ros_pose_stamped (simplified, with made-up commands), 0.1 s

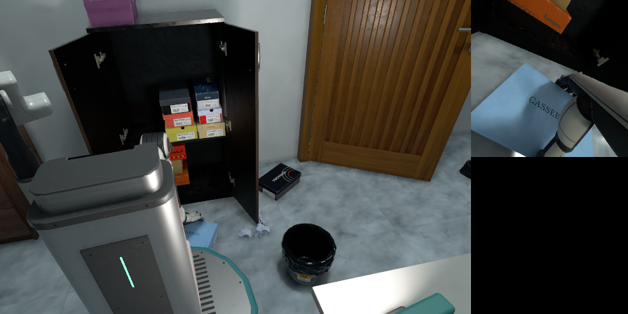R 531 -95 78, -7 4 -100, 86 -50 -8, 136, tips 21 -36 163, 31 170 163, 6 170 165, -17 170 160, -40 159 137. Base. Camera -599 -133 1315, 81 -19 -56, -26 -96 -5
pose: {position: {x: 0.5314, y: -0.0950, z: 0.0776}, orientation: {x: -0.865, y: -0.500, z: 0.018, w: 0.036}}
gripper: {position: 0.1363}
thumb: {thumb_x: 0.0211, thumb_y: -0.0361, thumb_z: 0.1630}
index: {index_x: 0.0309, index_y: 0.1702, index_z: 0.1630}
middle: {middle_x: 0.0064, middle_y: 0.1702, middle_z: 0.1647}
ring: {ring_x: -0.0173, ring_y: 0.1701, ring_z: 0.1595}
little: {little_x: -0.0397, little_y: 0.1588, little_z: 0.1373}
base: {forward: 0.0000, left: 0.0000, turn_left: 0.000}

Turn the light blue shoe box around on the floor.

pose: {position: {x: 0.5273, y: -0.0979, z: 0.0720}, orientation: {x: -0.901, y: -0.434, z: 0.009, w: 0.022}}
gripper: {position: 0.1360}
thumb: {thumb_x: 0.0280, thumb_y: -0.0181, thumb_z: 0.1698}
index: {index_x: 0.0292, index_y: 0.1509, index_z: 0.1708}
middle: {middle_x: 0.0049, middle_y: 0.1577, middle_z: 0.1684}
ring: {ring_x: -0.0181, ring_y: 0.1638, ring_z: 0.1621}
little: {little_x: -0.0398, little_y: 0.1587, little_z: 0.1374}
base: {forward: 0.0002, left: -0.0001, turn_left: 0.000}
